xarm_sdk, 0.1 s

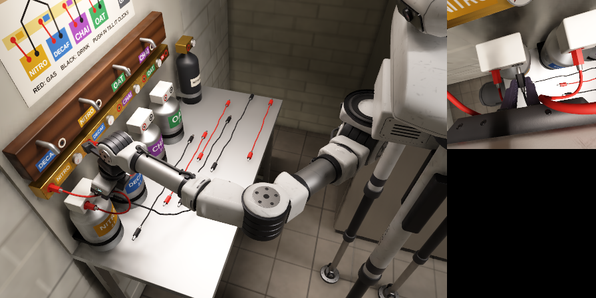R 866 259 237, 40 1 -92, -2 -100 -2, 17. Base. Camera 357 671 987, 25 -64 -73, -95 -32 -4
arm.set_servo_cartesian([865.9, 258.6, 237.2, -178.9, -23.6, -1.8])
arm.set_gripper_position(129)
base.move(0.0, 0.0, 0.0)

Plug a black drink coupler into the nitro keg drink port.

arm.set_servo_cartesian([865.8, 258.2, 237.5, -178.8, -23.6, -1.8])
arm.set_gripper_position(0)
base.move(-0.2, -0.1, 0.0)
